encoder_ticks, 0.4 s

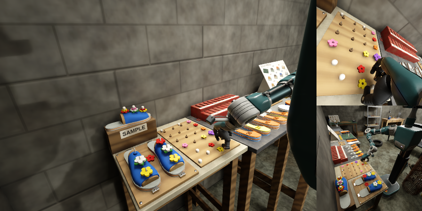R joints 68 54 -104 128 23 -84 108, 434 -159 28, 0 -1 -100, 93 -36 0, 21, tips 17 22 106, 17 72 108, 6 44 74, -10 40 66, -21 39 59. Torso joints 724. Base. Camera 39 289 419, 87 -38 -32, -42 -90 -10
2822,2665,870,3506,2307,1090,3271,21,17,22,106,17,72,108,6,44,74,-10,40,66,-21,39,59,724,0,0,2048

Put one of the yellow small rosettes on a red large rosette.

2810,2651,866,3509,2294,1076,3284,22,17,21,106,17,72,107,6,44,75,-10,40,66,-21,39,60,724,0,0,2048
